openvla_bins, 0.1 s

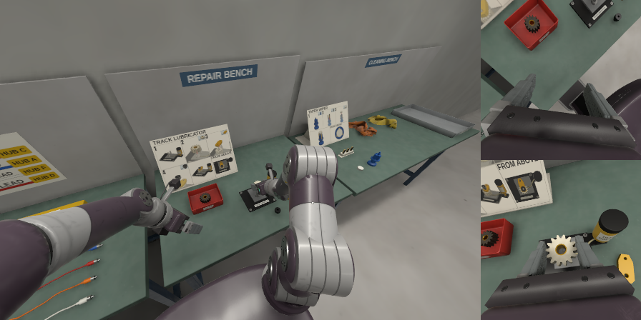R 92 122 802, -30 6 95, 91 -28 31, 55. L -179 206 534, 24 47 85, 87 29 -41, 94. Base. Camera 735, 0 -74 -67

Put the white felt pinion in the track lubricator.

127 129 130 128 128 128 123 128 128 128 128 128 128 255 128 128 128
